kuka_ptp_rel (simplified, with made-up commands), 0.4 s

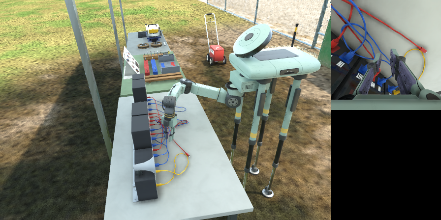R joints 24 104 -80 91 101 -91 17, 737 243 909, 10 12 -99, -80 60 -1, 23. Torso joints 572. Base. Camera 831 1345 1808, -7 -85 -53, -99 12 -7

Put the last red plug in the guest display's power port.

PTP_REL {A1 -2.82, A2 -2.02, A3 1.47, A4 2.35, A5 1.64, A6 -1.08, A7 -19.16}
SET_torso({t1 1.0})
